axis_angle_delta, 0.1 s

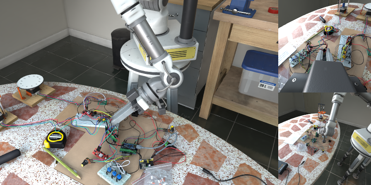R 276 433 73, 81 7 -58, -8 -97 -23, 10. Camera 313 984 625, -18 -77 -62, -97 22 1

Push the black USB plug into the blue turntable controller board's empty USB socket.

position: -0.1 0.0 -0.2; rotation: 0.58 -0.77 0.27 0.2; gripper: 0.5
